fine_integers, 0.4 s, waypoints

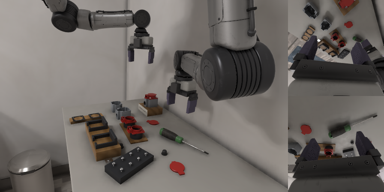R 320 -200 134, 0 0 -100, -57 -82 0, 94. L 440 15 283, 0 0 -100, -10 -99 0, 89. Base. Camera -353 -271 372, 91 30 -30, 33 -94 4
32024,-20028,13369,-29950,9462,19,9400,44036,1508,28275,31373,-1615,-7,8886,0,0,0

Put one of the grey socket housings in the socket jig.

32000,-20009,13362,-29950,9462,21,9400,40468,5823,13117,30299,-8378,-47,6827,-7,-21,1
